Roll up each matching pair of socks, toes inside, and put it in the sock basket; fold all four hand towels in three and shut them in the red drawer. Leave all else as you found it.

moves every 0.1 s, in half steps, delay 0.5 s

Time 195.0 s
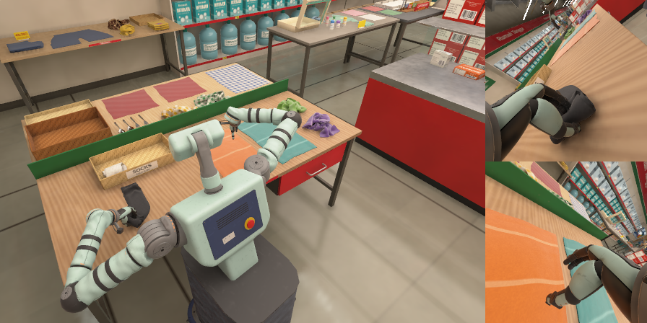C540 R490733580500600500509500600060t513503604i518575606m503575606e559681530 L378767456507598519467520408028t513481604i518440606m503441605e371737355

L502500504t500495500i500507499m500505500
L502500504t500494500i500506500m500505500
L502500501t501494500i500506500m500505500
L502500501t501493499i500507499m500505500
Lt501497499i500508499m500506500
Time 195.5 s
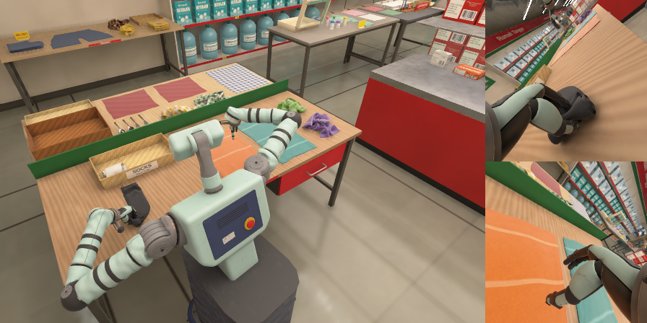C540 R490733580500600500509500600060t513503604i518575606m503575606e559681530 L378767457507598519467520408017t512476605i518447606m503447605e371737356

Li499503499m500507499
Li499503499m500507499
Lt501493498i499506498m501503498
Lt502481494i499513495m501506496
Lt503469488i498520491m501510494
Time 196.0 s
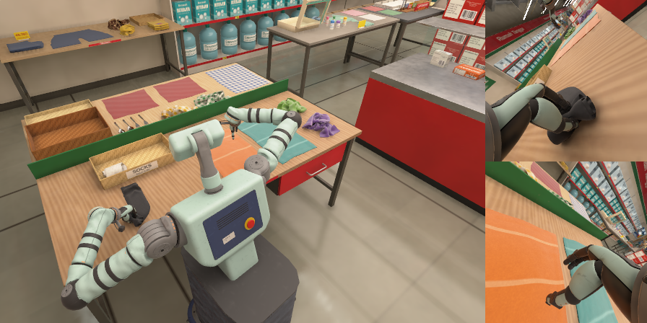C540 R490733580500600500509500600060t513503604i518575606m503575606e559681530 L378767458507598519467520408010t512474606i518452607m503451606e370738357

Lt505462483i498524488m501512494
hold
hold
hold
L501498498496500502500t505464482i497523487m498512494
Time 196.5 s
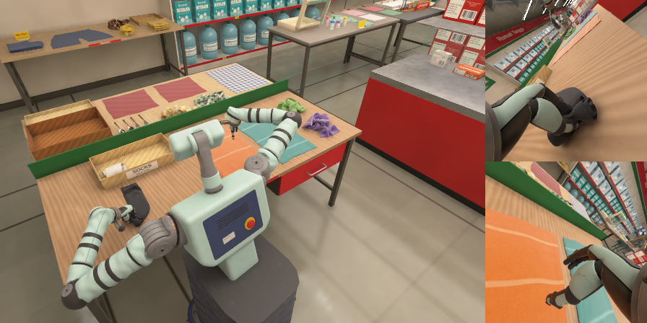C540 R490733580500600500509500600060t513503604i518575606m503575606e559681530 L379766458507598519467520408007t512476605i518457606m503455605e370738357

L501492498491500503500
L502488501487500505500
L505484503484500506500
L504480505481500507500
L503478507477500509500
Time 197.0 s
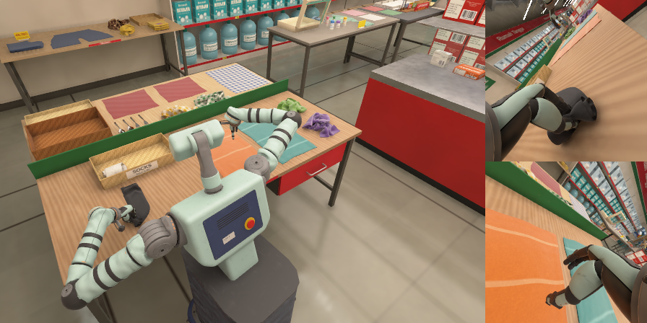C540 R490733580500600500509500600060t513503604i518575606m503575606e559681530 L379766458507598518467519408005t512474605i518457606m507456605e370738357

L504480508477500509500
L504480508477500509500
L506480509478496507500
L507480512478494507500
L507482512477494506500
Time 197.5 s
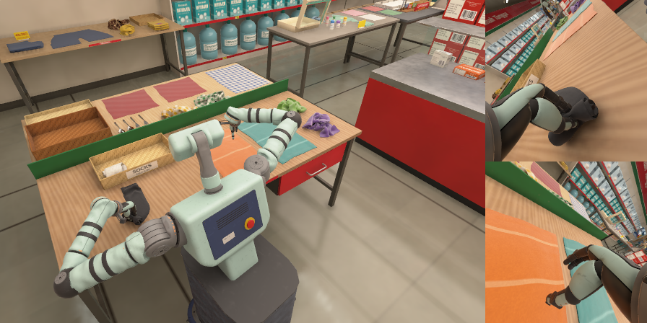C540 R490733580500600500509500600060t513503604i518575606m503575606e559681530 L379763459501600503466503406004t511473605i519457606m501456606e364730363

L505482513476494508500
L506484516477494509500
L508486517478492507500
L506490516478492507500i496523488
L506494516478492507500
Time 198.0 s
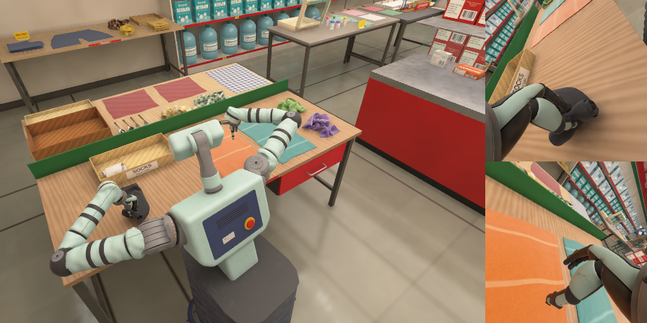C540 R490733580500600500509500600060t513503604i518575606m503575606e559681530 L380759461494598481470480407004t511473605i519457606m501456605e358722376

L505498518479490505500
L504500519481488504500t506463482i496523487m503512494
L503502521481488504500
L501502523481488504500
L503504521481488504500m500513493
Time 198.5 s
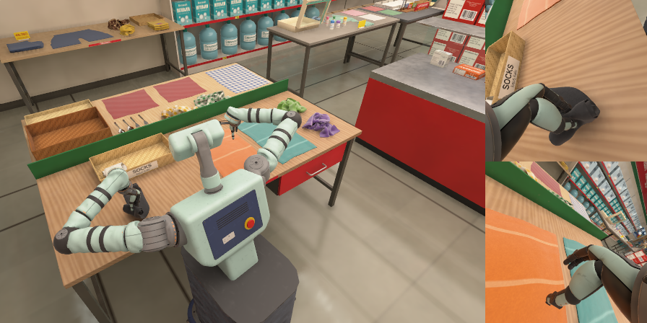C540 R490733580500600500509500600060t513503604i518575606m503575606e559681530 L381756465490591459478458412004t511474605i519457606m501456605e355716393

L504508519482488505500
L502514518486488503500
L501518513492488502500
L499516509497490501500
L501512506498494499500
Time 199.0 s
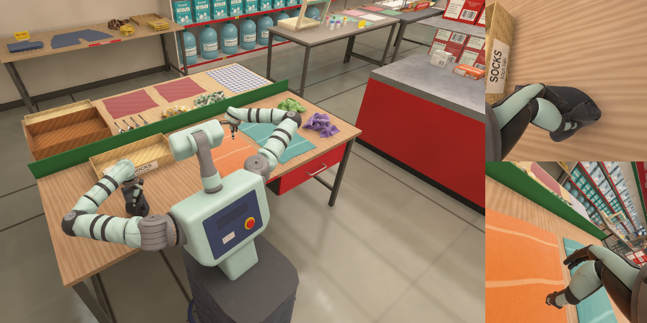C540 R490733580500600500509500600060t513503604i518575606m503575606e559681530 L382757471493580441490440421004t510474605i518459605m506456606e356712408

L502506501498496499500
hold
hold
hold
L500496500
